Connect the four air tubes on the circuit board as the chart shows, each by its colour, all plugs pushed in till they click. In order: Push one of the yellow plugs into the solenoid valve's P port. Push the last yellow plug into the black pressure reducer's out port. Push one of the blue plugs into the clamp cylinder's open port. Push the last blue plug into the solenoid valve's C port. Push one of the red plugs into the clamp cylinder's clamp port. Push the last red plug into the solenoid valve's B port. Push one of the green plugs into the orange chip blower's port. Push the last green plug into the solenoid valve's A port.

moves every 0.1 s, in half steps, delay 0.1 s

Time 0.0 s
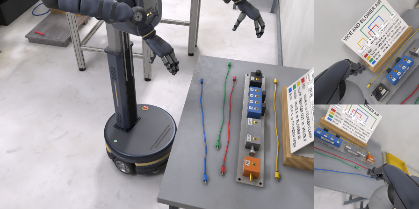C543 R506683508500600500586500449096t515488623i521606624m504606625r487607622l472604602e406616523 L601679565500600500414500551096t515512623i521394624m504394625r487393622l472396602e588666650

hold
B500500497
B500500491
B500500481
B500500471
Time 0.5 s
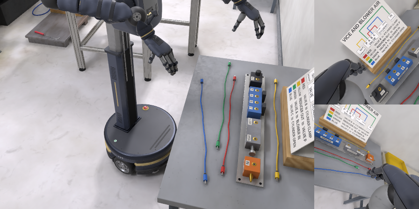C543 R504683507500600500585500447096t515488623i521606624m504606625r487607622l472604602e405616523 L600679563500600500415500553096t515512623i521394624m504394625r487393622l472396602e588666649

R496500498 B500500462
L496500496 B500500454
B500500447
R498500500 B500500440
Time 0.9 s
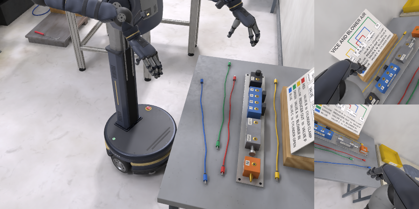C543 R485683503500600500577500436096t515488623i521606624m504606625r487607622l472604602e388616534 L588679544500600500423500564096t515512623i521394624m504394625r487393622l472396602e588666630

B500500434
L498498500 B500500429
B500500425
B500500421
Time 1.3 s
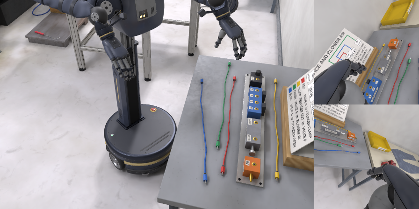C543 R456683502500600500561500421096t515488623i521606624m504606625r487607622l472604602e369616552 L566679520500600500439500579096t515512623i521394624m504394625r487393622l472396602e584666604

B500500419
B500500419
L500500500 B500500419
B500500420
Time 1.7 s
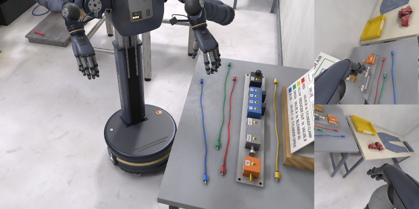C543 R424683508500600500540500409096t515488623i521606624m504606625r487607622l472604602e352616578 L535679499500600500460500592096t515512623i521394624m504394625r487393622l472396602e573666576

B500500422
B500500426
B500500431
B500500437
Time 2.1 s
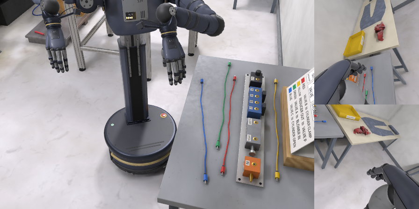C543 R397683521500600500519500402096t515488623i521606624m504606625r487607622l472604602e342616605 L502679487500600500481500598096t515512623i521394624m504394625r487393622l472396602e557666553

B500500444
L504500502 B500500451
B500500459
B500500467
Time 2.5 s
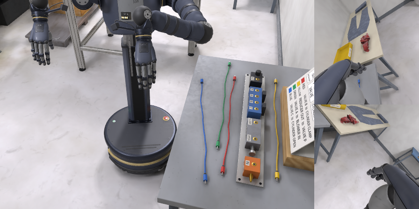C543 R380683532500600500504500400096t515488623i521606624m504606625r487607622l472604602e339616625 L480679483500600500496500600096t515512623i521394624m504394625r487393622l472396602e544666540

B500500476
R504500500 B500500486
R504500498 L504500500 B501500495
B506500499
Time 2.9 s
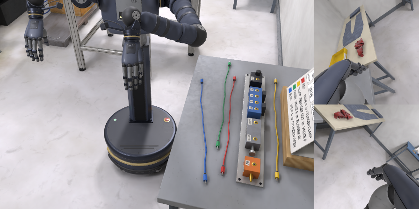C543 R375683537500600500499500400096t515488623i521606624m504606625r487607622l472604602e338616630 L472679483500600500501500600096t515512623i521394624m504394625r487393622l472396602e539666537

B516500500
B528500501
L500504490 B539500501
B547500500
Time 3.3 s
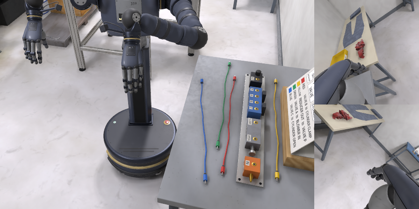C543 R375683529500600499499499400096t515488623i521606624m504606625r487607622l472604602e338616624 L473678475500600500501500600096t515512623i521394624m504394625r487393622l472396602e539666530

B554500500
B561500500
B565500500
B566500499
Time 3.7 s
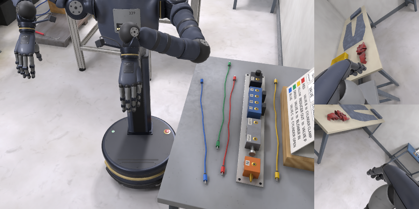C543 R375683504500600499499499400096t515488623i521606624m504606625r487607622l472604602e338616601 L472678450500600500501500600096t515512623i521394624m504394625r487393622l472396602e539666507

B566500499
B565500500
B562500500
B556500500
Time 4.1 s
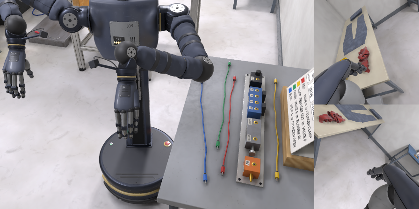C543 R374683471500600500499500400096t515488623i521606624m504606625r487607622l472604602e337616566 L472679417500600500501500600096t515512623i521394624m504394625r487393622l472396602e538666472

B548500500
B539500500
B529500500
B518500500
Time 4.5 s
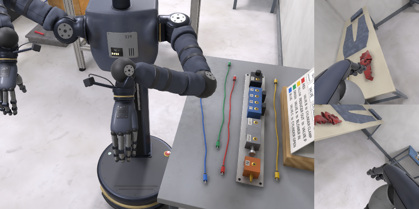C543 R374683453500600500499500400096t515488623i521606624m504606625r487607622l472604602e337616548 L471679399500600501501499600096t515512623i521394624m504394625r487393622l472396602e538666454

B508500500
B501500503
B499500510
B499500519
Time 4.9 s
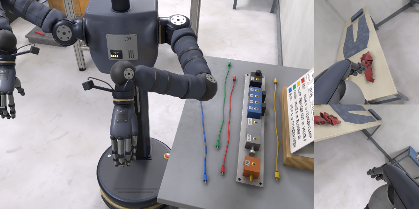C543 R375683452500600500500500400096t515488623i521606624m504606625r487607622l472604602e337616545 L473679398500600500500500600096t515512623i521394624m504394625r487393622l472396602e539666453

B500500527
R504500494 B500500533
L504502498 B500500540
L504500502 B500500547
